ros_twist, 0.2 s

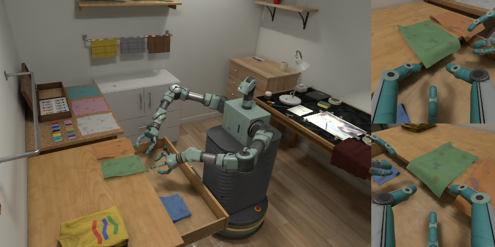R 686 -114 825, 64 56 -53, 37 -83 -43, 76, tips 0 -46 147, 40 23 147, -40 23 147. L 685 69 828, 64 -55 -53, -37 -83 42, 58, tips 0 38 146, 31 -18 146, -32 -19 146. Base. Camera 1134 1198 1822, -42 -76 -50, -89 46 4

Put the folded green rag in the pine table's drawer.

right_twist: {linear: {x: 0.043, y: 0.050, z: -0.044}, angular: {x: 0.00, y: 0.00, z: -0.02}}
right_gripper: {position: 0.077}
right_thumb: {thumb_x: 0.000, thumb_y: 0.000, thumb_z: 0.000}
right_index: {index_x: 0.000, index_y: 0.000, index_z: 0.000}
right_middle: {middle_x: 0.000, middle_y: 0.000, middle_z: 0.000}
left_twist: {linear: {x: 0.039, y: -0.034, z: -0.031}, angular: {x: 0.00, y: 0.00, z: 0.00}}
left_gripper: {position: 0.064}
left_thumb: {thumb_x: 0.000, thumb_y: 0.010, thumb_z: 0.002}
left_index: {index_x: 0.018, index_y: -0.012, index_z: 0.002}
left_middle: {middle_x: -0.016, middle_y: -0.006, middle_z: 0.002}
cmd_vel: {linear: {x: 0.000, y: 0.000}, angular: {z: 0.00}}
